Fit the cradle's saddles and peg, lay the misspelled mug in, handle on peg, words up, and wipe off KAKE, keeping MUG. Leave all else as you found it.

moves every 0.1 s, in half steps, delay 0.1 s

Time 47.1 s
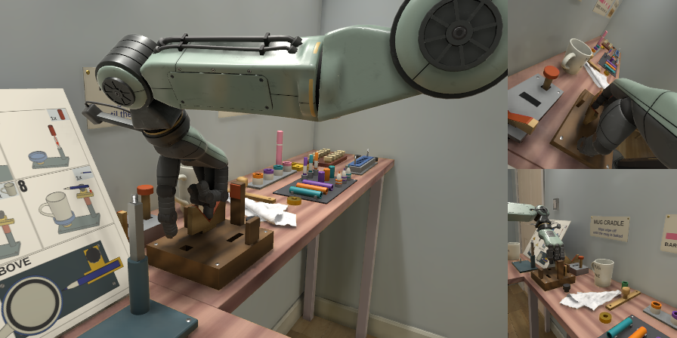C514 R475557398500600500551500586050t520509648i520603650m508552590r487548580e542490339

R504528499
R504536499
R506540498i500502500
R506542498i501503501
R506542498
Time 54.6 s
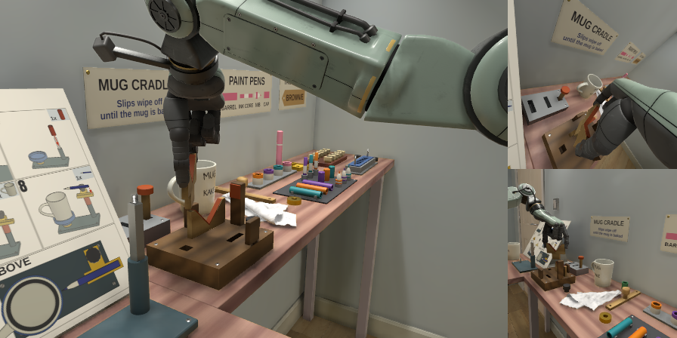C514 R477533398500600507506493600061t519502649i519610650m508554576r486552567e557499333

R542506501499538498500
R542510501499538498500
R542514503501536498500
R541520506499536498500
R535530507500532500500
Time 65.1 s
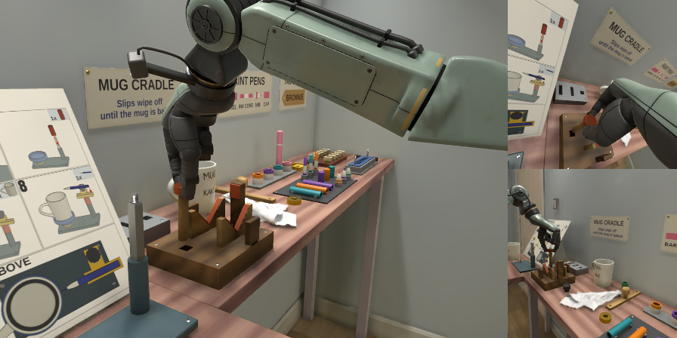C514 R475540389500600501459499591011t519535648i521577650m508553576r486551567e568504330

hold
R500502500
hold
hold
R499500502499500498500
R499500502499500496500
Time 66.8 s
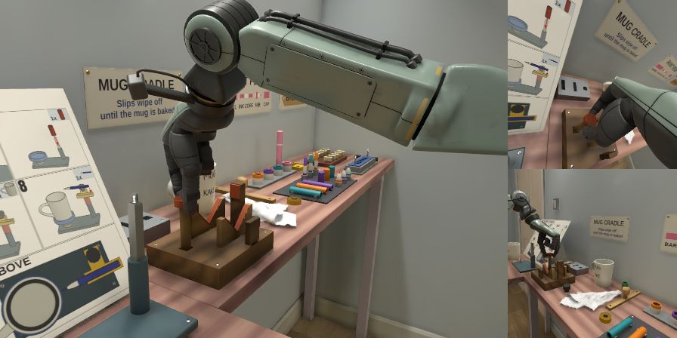C514 R474545390502600500459501591012t519535648i521577650m508554576r486552567e567504330

Rt500499500i500501500m500499500r500499500
Rm500499500r500499500
hold
R500500500t500499500i500500499
Rt500497500i500502500
Rt500493500i499506500m500500504r500499504
Rt500493500i499507500m500500507r500499506
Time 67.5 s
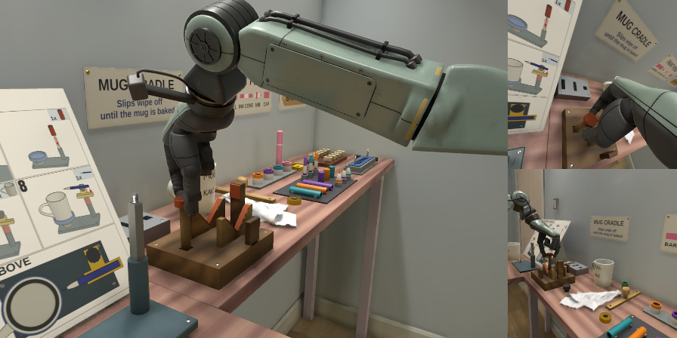C514 R474545390502600500459501591018t519530648i520582650m508553577r486550568e567504330

Rt500496500i499504500m500498509r500499506
Ri500501500m499500507r500499507
Rm500500503r500499506
Rm500500503
Rm500500503r500500502
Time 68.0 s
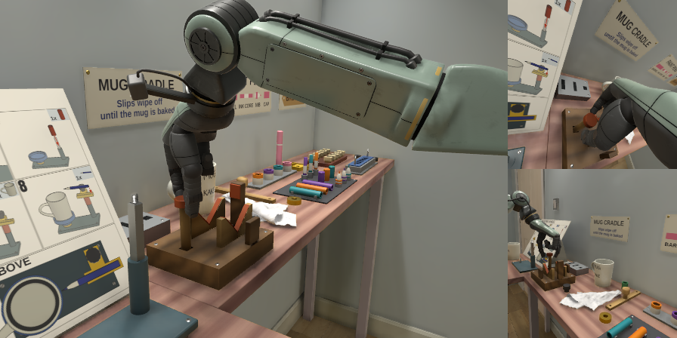C514 R474545390502600500459501591024t519526648i520586650m508552586r486548578e567504330

Rr500500501
Rm500501502
hold
R501492498
R503482495
R503474489
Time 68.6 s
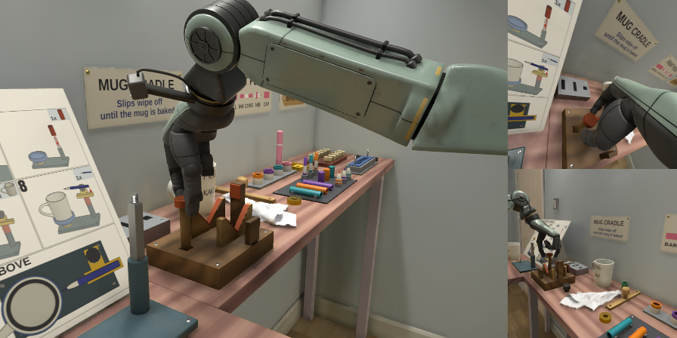C514 R475544390502600500460501591024t519526648i520586650m508552589r486548579e567504330

R506472482
R509478473501500502500
R511490470
R508504477
R505514488
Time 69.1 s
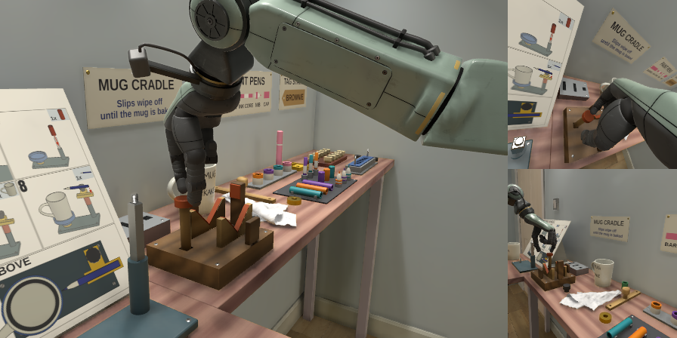C514 R477539383501600500459500591024t519526648i520586650m508552589r486548579e571505328

R503520495
R503526497
R505536497
R505542497
R506542498
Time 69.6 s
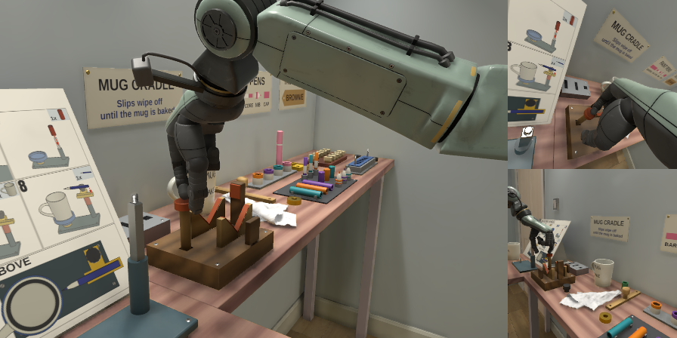C514 R477542382499600502459498591023t519526648i520585650m508552589r486548579e572505327

R506542498
R506540498i499502500
R508540498
R507544496i499503501
R507546496
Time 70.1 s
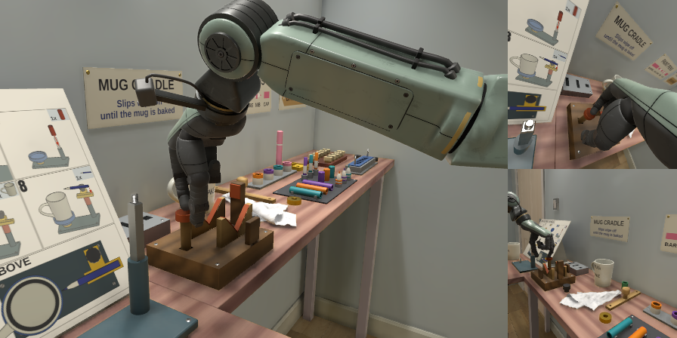C514 R477546383498600503459496591023t519526648i520584649m508552589r486548579e574506326

R507546496i499503502
hold
hold
R507538496i499504502
R508528498
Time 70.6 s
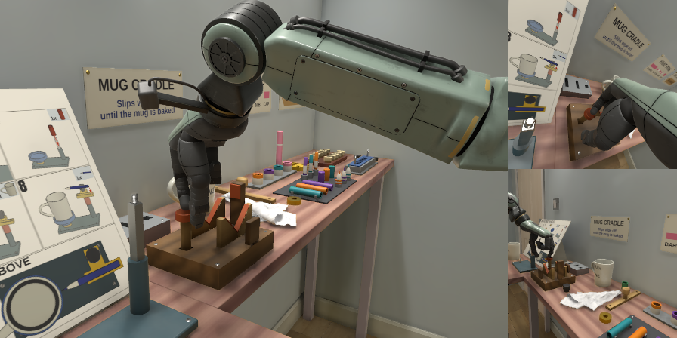C514 R478546382497600504460495591024t519526648i520586649m508552589r486548579e575506326

R507512504490502494500i499503502
R506494513491506498500t500498500i499505501
R506482531496510507500t500494500i499509501
R508472552500514516500t501491500i500511499
R509476564502518522500t501489500i501509499
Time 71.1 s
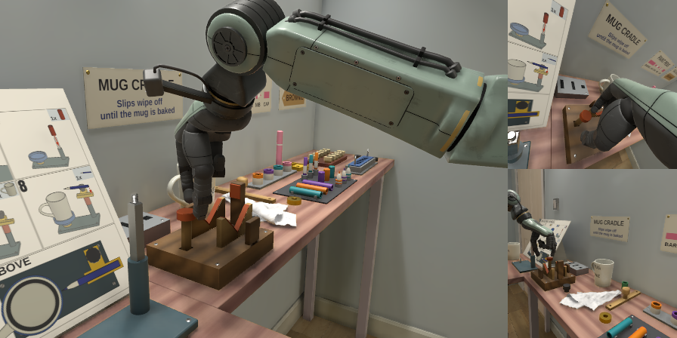C514 R479543387493600502465496593031t519523648i519593651m508552589r486548579e575506327

R509486572505522526500t501489500i501508499
R508494577506524530500t500488500i500508499
R508498578506524530500t500488500i500509500
R508498577506522530500t500488500i500510500
R508498577508522529500t499489500i500511500
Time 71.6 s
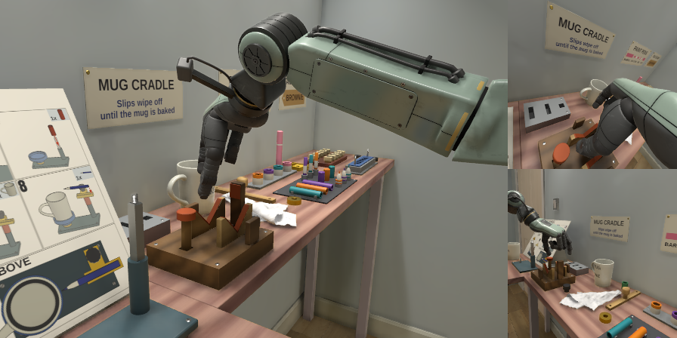C514 R480539410467594510489486598059t520503649i519609650m508552589r486548579e578507330

R508498577508524529500t500489500i500511500
R505498575508524531500t500489500i500511499
R504500576508522531500t500492499
R504502578508522529500i500503499
R504502576506524530500
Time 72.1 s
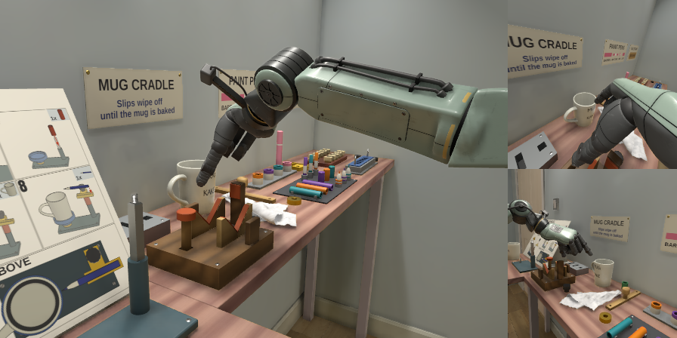C514 R480539432446580525515480597081t519488648i519623649m508552589r486548579e577506334

R503504574506524530500
R501506566507520527500
R496504557506518523500
R496504540504514515500
R496504524503508510500
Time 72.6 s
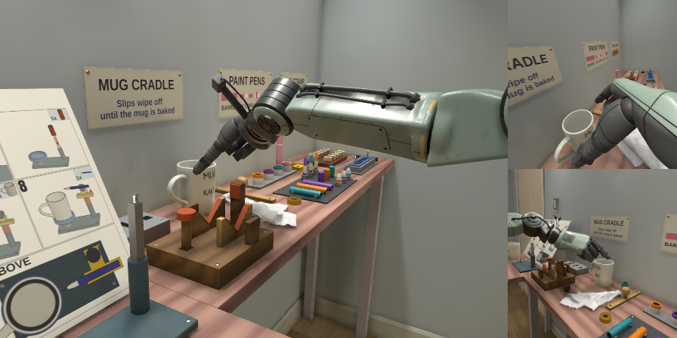C514 R480539449435565538536482592081t519488648i519624649m508552589r486548579e573503341

hold
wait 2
R500500500
hold
hold
Ri501501500m499500502
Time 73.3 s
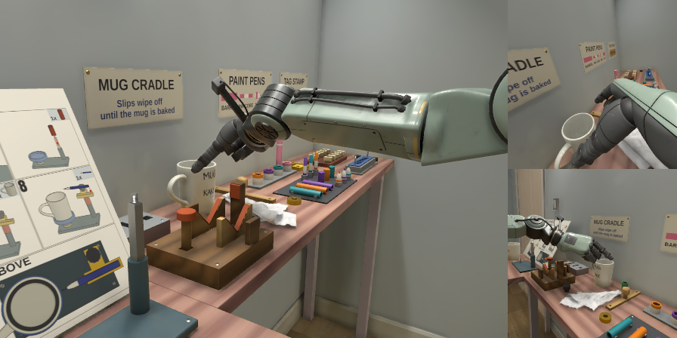C514 R480539450434564540538482591081t519488648i519624649m508552589r486548579e572503342

Ri504501500m499502518
Rt500499500i508501500m498520543
Ri508501500m500557555
Ri507501500m501568540
Rm502547515
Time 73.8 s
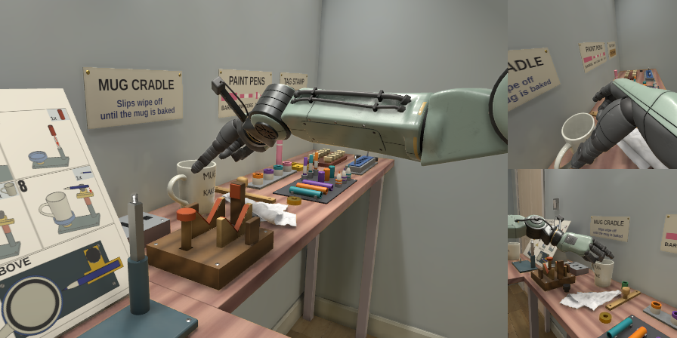C514 R480539450434564540538482591107t519487647i529625649m507601649r486548579e572503342

Rm501525501
hold
Rt500501500i500497501m500501500
R497510503t500504501i500496501m500497500
R489522507t500507502i500492501m500494500
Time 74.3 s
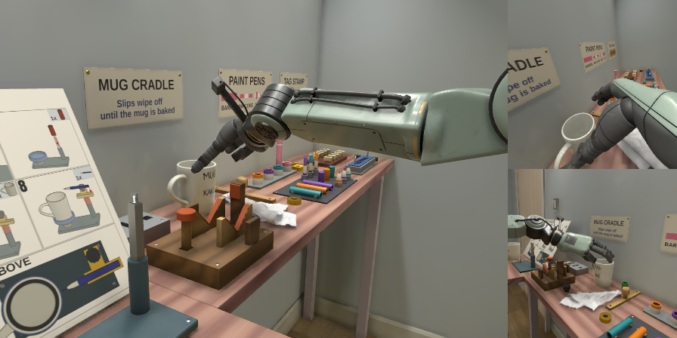C514 R479540451434564540538483591115t519488648i530623650m508622650r486548579e571502342

R477534514t500502501i500497500m500499500
R466542519t500505500i500498500m500497500
R464538520t500507500i500496500m500495500
R469532516t500510500i500492500m500491500
R478522512t500508499i500490500m500489500
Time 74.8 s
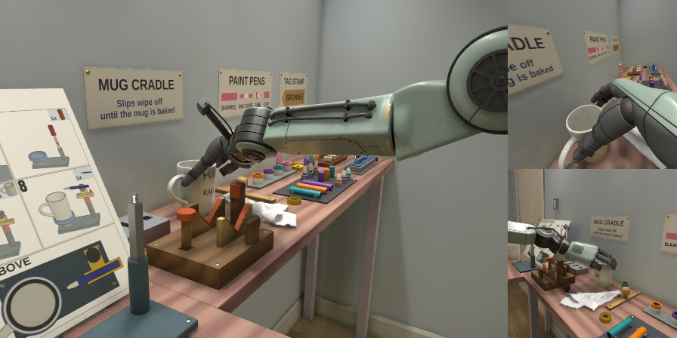C514 R471550455434564540538482591096t519499650i530614650m508615650r486548579e562497350

R487512507t500505499i501490500m500489500
R495504503t500507499i500490500m500489500
R498502501t500509500i500502500m500495500
Rt500499500m500495500
Rt500508501i500495500
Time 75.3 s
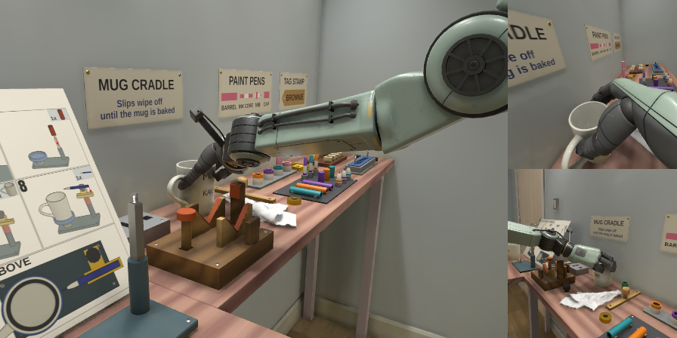C514 R470552456434564540538482591082t519505649i531609650m508604650r486548579e559495352

Rt501521500i499486500m500489499r500501497
R500496500t502536497i499480499m500484497r500500496
R500490500t502537496m500483497
R501476498i499482499r500500497
R500460494499500496500m500483496r500500497
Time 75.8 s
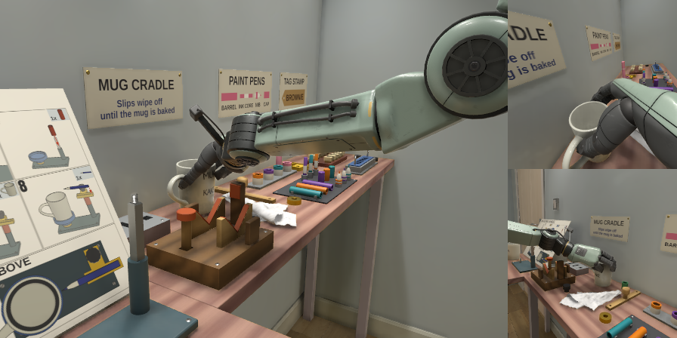C514 R470550456434564539538483591078t518506649i531604650m508602650r486549575e560495351

R503450487495500489500r500501497
R503446479490500484500t504537496r500501497
R499450473486498477500
R499458471482498470500m500483497r500501497
R498464469479498468500
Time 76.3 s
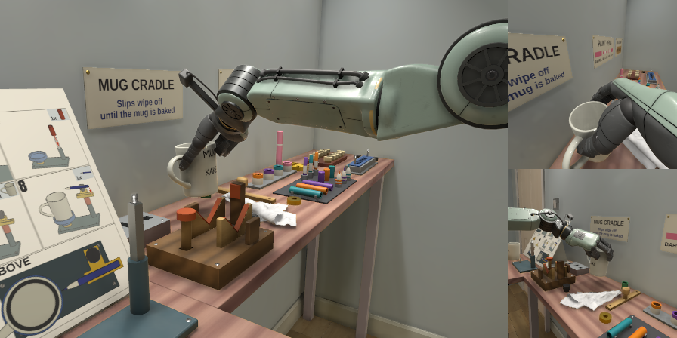C514 R471538450447579531534486593077t518506649i531604650m508602649r486550571e560496349

R500466469479498468500t505537495r500501497
R502466468479498466500
R500468467479498466500
R500470467479500466500
R501472467479500466500
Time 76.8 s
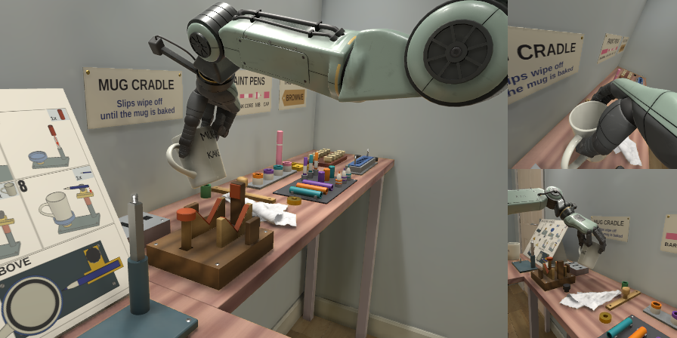C514 R472531441474596514530495595077t520507649i531604650m508602649r486551568e551490352

R501474467479500466500
R501476467479500466500
R501476465478498464500t501536495r500501500
R503480464478498464500
R503482464479500466500
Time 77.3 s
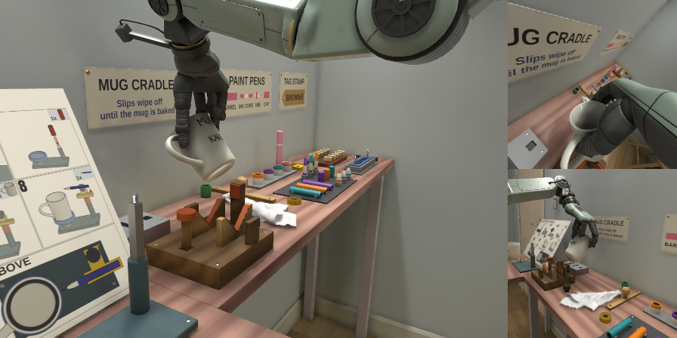C514 R473526430505600494529505596077t521507649i531604650m508602649r486552568e538479357

R504486460479500466500
R508494450482500470500
R514506443485500473500
R517524440487498481500
R520540443493500489500
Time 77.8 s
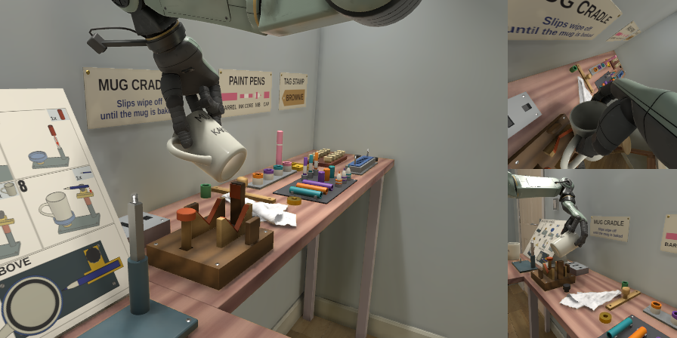C514 R477527415529593479530512595077t521507649i531604650m508602650r486552568e530472356

R519552456497500495500
R513552472
R507538488
R503520497
R502506499
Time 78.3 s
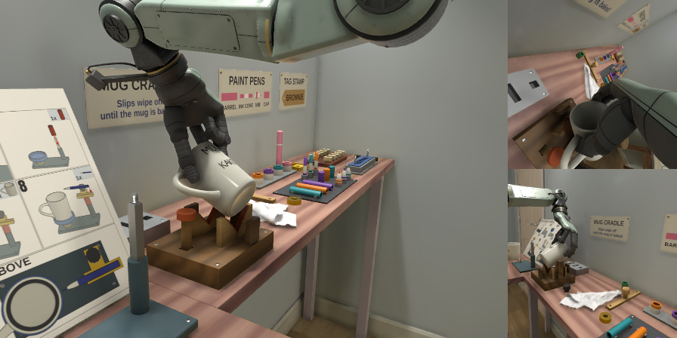C514 R480538409531592478531513594077t521507649i531604650m508602650r486552568e533477352

Rt500536496
hold
R500498500
hold
hold
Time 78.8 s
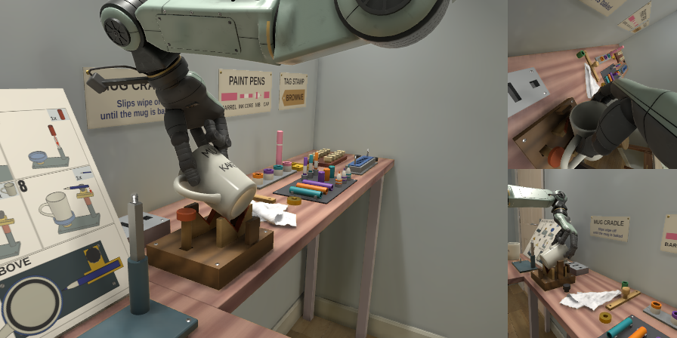C514 R480539408531592477531513594077t521507649i531604650m508602650r486552568e533477351

R501498498
R505500497499500498500
R511502493
R514506492501500498500
R513510493
R507512496
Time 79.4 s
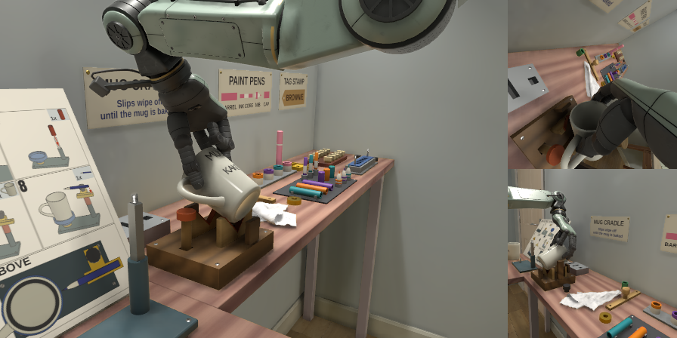C514 R483540407532592478531512594077t521507649i531604650m508602650r486552568e535480350

R502514501496500501500t499536495
R497520505492504502500
R496526507490506503500
R494532508490504503500t499537496i499486500m501486500
R495536505490504503500t502538496i499485499m501487500
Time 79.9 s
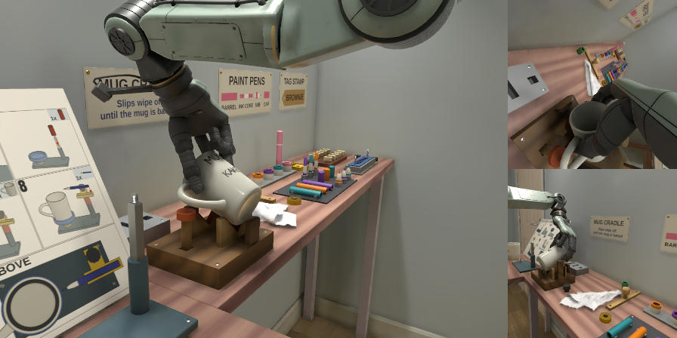C514 R482542408531592476533514593076t520504648i530600650m506598647r486552568e532476353

R501536502
R501514504495502503500m500484497
R502506501
hold
R501506502
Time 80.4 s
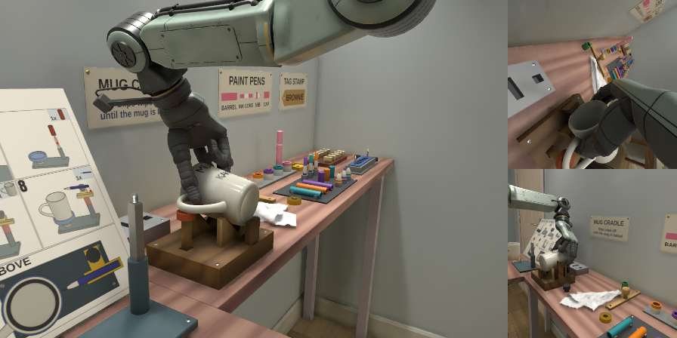C514 R481547408530591470534519592076t519505648i531601650m507600649r486552568e531474355

Rt504537496m500484497
hold
R502504499502500501500t505534497i499486499m500486497
Rt502515500i499494500m500493499
R500502500t499500500i499500500m500500501
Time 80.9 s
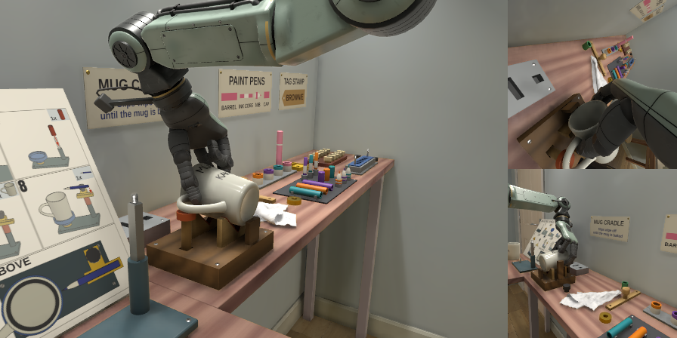C514 R481547408529591470534519592076t519505648i531601650m507600649r486552568e532474355

Rt500499500i500501500m500501500
hold
Rt501500500i500501500m500501500
Rt500499500i500502500m500502500
Rt500496500i500507500m500507500r500499502
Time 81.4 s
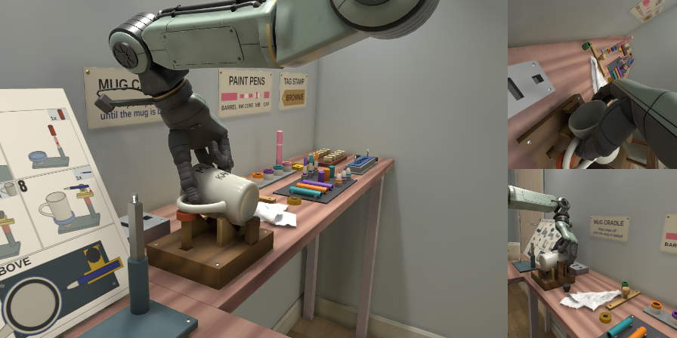C514 R481548408529591471534519592081t519502648i531603650m507602649r486552568e532475354

Rt500493500i500511500m500511500r500498506
Rt501496501r500497508
Rt501500501i500504500m501505501r500498508
Rr500499506
Rt500502500i500499500
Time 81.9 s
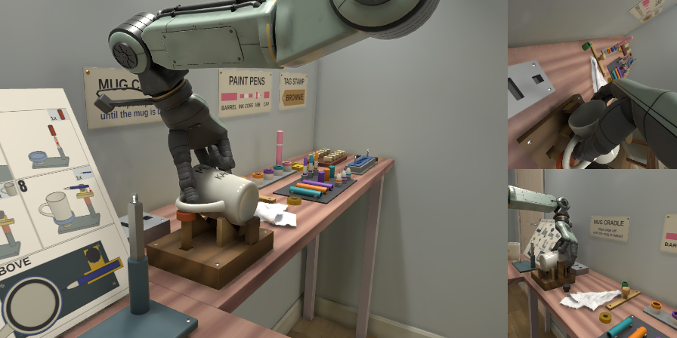C514 R481548408529591471534518592097t519497649i531614650m508613650r486549577e532475354

hold
hold
Rr500500501
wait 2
R500494500
R500488500
R502476499
R502462499
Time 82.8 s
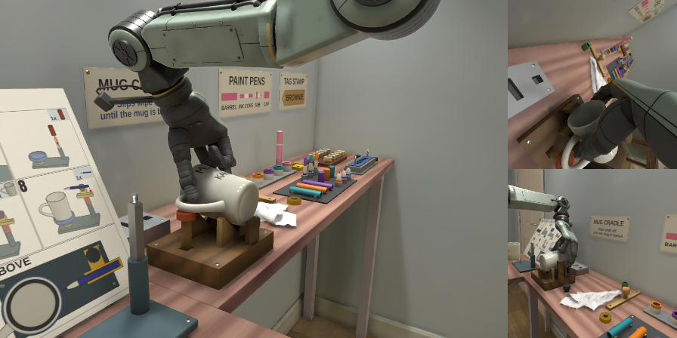C514 R481546408529591471534518592095t519499649i531613650m508613650r486549580e533476354

R500448500501500502500
R501440502502500501500
R506444509505502505500t500503500i500497500m500496500
R513454517509502510500t500507500i500493500m500493500
R520472530515502517500t500510500i500490500m500490500
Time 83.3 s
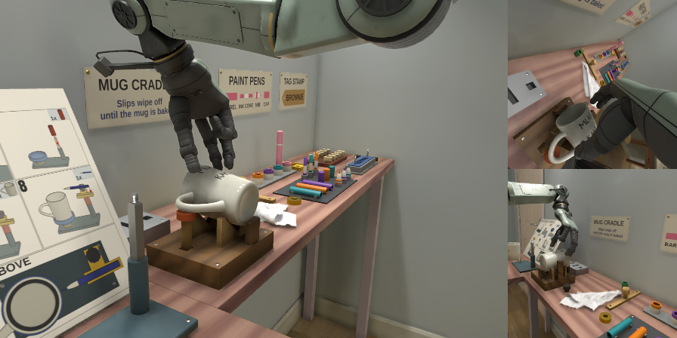C514 R482532410525593474534516592092t519501649i531612650m508611650r486549580e536479353

R525488541520504522500t500511500i500489500m500489500
R531502546521504525500t500510500i500489500m500489500
R531512548524504527500t500510500i500489500m500489500
R531520548524504527500t500509500i500489500m500489500
R531524546524504527500t500509500i500495500m500494500
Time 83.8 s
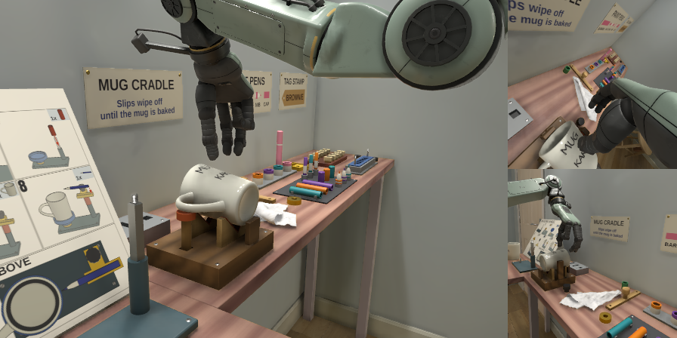C514 R488531422503600492535506594059t520516649i531594650m508594650r486549580e551492349

R531526546524504527500t500508500i500495500m500495500
R529528546524504527500t500502499i500496499m500497499r500500499
R529530546526504526500t500499500i500499500m500499500r501500500
R528534544526504526500t500501500i500498500m500499500
R528536542524504529500t500508499i500497500m500496499r500500499
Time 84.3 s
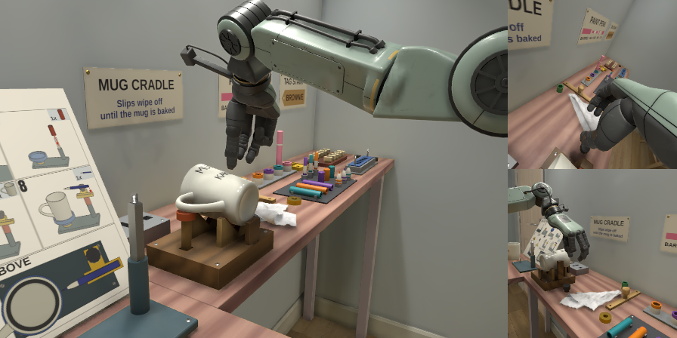C514 R495538436478597514538495592046t520522649i531588650m508588650r487549580e567501344

R528536542524504529500t500501500i500499500m500499500r499500500
R528538542526506526500t500501500
R526542543526506526500i500501500r500500501
R525544539524504529500
R524546537524504529500
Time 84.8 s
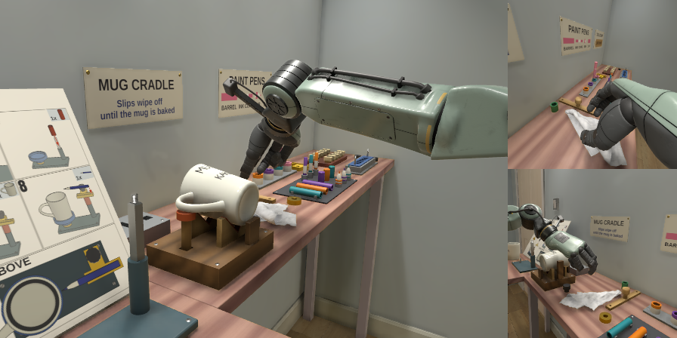C514 R501547448458584534544486589042t519526649i531587650m508587650r486548580e576504339

R523546531523504525500
R517542524520504522500
R510536516515504517500
R505526509509502512500
R501514504
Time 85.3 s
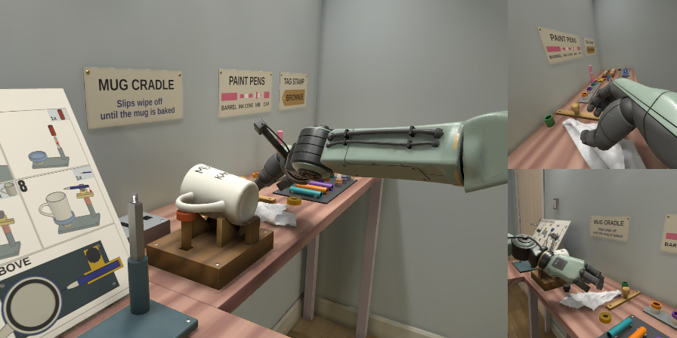C514 R505558456442564550550480584042t520526649i531587650m508587650r487549580e580505339

R500504500502500501500
hold
hold
R500502500
R500514500
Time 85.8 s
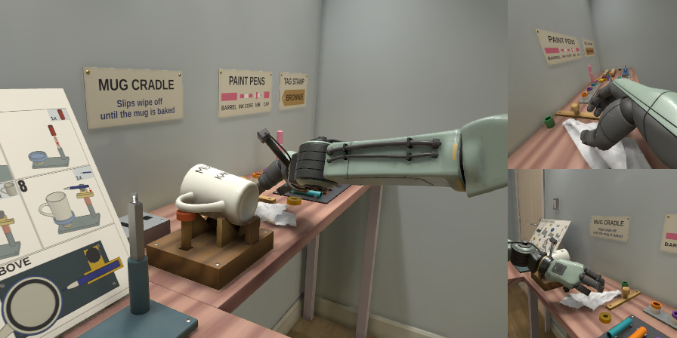C514 R505559457441562551551479584042t520526649i531587650m508587650r487549580e580505339

R500526500
R500534500
R500538500498500499500
R500532500
R500520500500500500500
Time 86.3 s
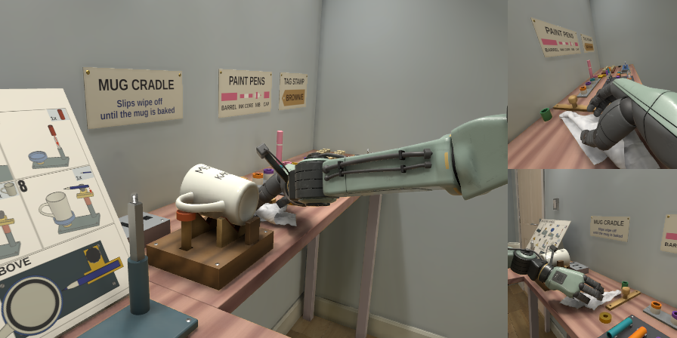C514 R505567457441563551550479584042t520526649i531587650m508587650r487549580e577504343

hold
Rt499499500
hold
Rt498498500
Rt498501500i500499500m500498500
Rt498504500i500495500m500495500
Rm500495500
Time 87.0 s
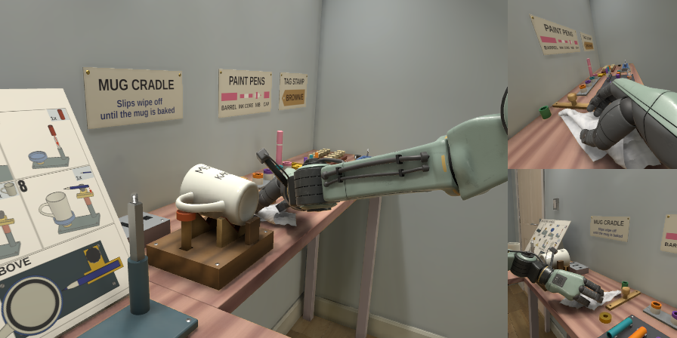C514 R505568457441563551551479584040t521527648i531586650m508586650r487549580e576503343

Rt498504500i500495500m500495500
Rt499503500i500495500m500495500
Rt499503500i500495500m500495500
Rt498504500i500495500m500495500
Rt498504500i500495500m500495500
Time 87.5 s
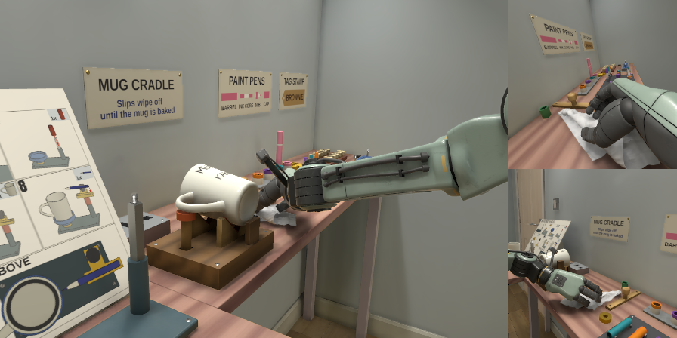C514 R505568456441563551551479584028t521532649i531578650m508578650r487549580e576504343

Rt498504500i500495500m500495500
Rt499504500i500495500m500495500
Rt499504500i500495500m500495500
Rt500505500i500495500m500494500
Rt500505500i500495500m500494499
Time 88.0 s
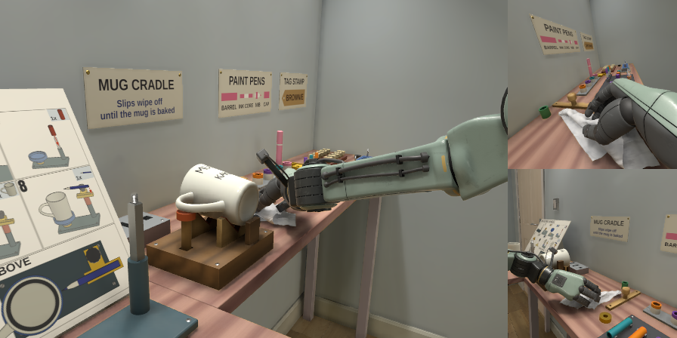C514 R505568457441563551551479584013t520538649i531570650m508571651r487549580e576504343

Rt500505500i500495500m500493499
Rt500505500i500494500m500493499
Rt500505500i500494500
Rt500505500i500494499m499493499
Rt500505500i500495499m499493499
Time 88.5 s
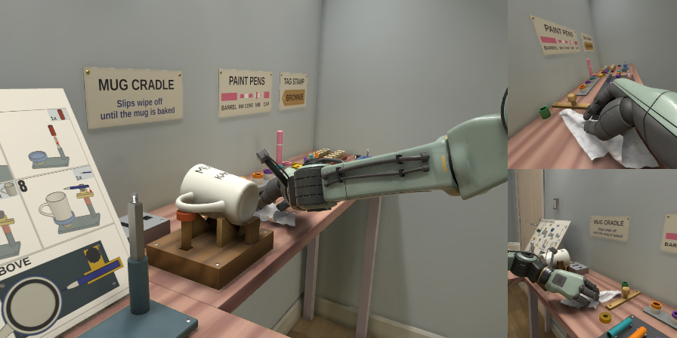C514 R505568457441563551551479584000t520546649i531562651m509565651r487549580e577504343

Rt500506500
Rt500507499
Ri499498499m499496498
Rt501512496i498494498m499492496r500500498
Rt502519493i497491496m499489494r500500496
Rt503524491i496488496m498486493
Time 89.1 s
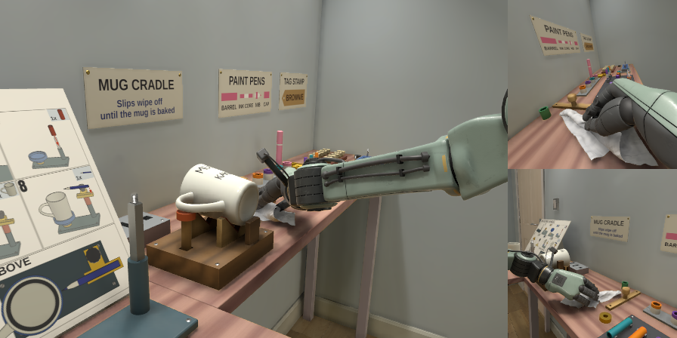C514 R506568457441563551551479584000t519548650i532560650m509563651r487549578e577504343

Rr500500496
R500494500496500501500r500500497
R499484498492500500500r500500497
R499470498490500503500r500501497
R497458497488500503500t502515494i498496498m500489494r500501497
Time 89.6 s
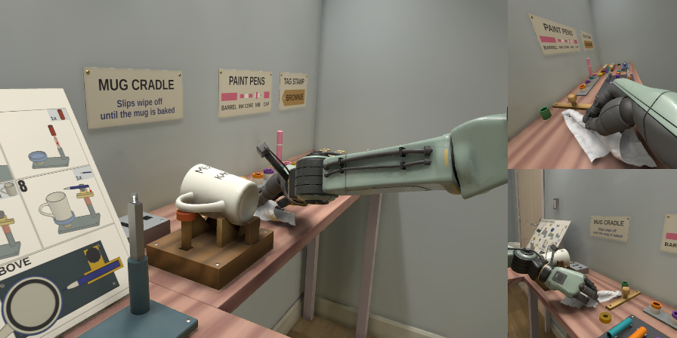C514 R505564456441565548551483585000t519550649i530556649m507563652r487549573e578504341

R497454497486500502500t503518493i498494498m500487494r500501497
R494448493484500502500t503516494i498495498m500488495r500501497
R493440489483500505500t503518493i498493497m500487494r500501497
R492434484481500505500t503521492i497492497m499486493r500501498
R487428474476498504500t503522491r500501498
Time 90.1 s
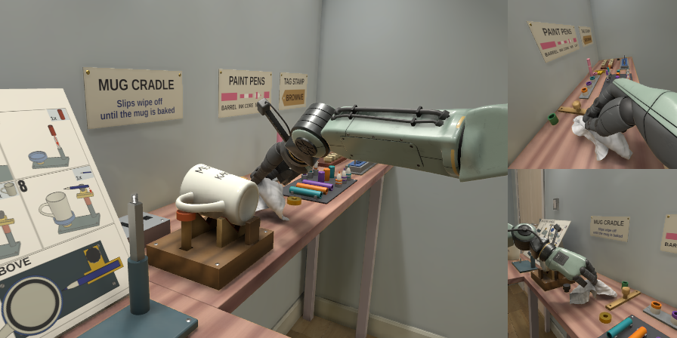C514 R504549453439569538552499586000t520549649i531557649m509563652r486551568e581506338

R483424465472498505500
R477426454470498506500
R474432447470498506500i498491496
R473444445474500505500
R476458448476500504500
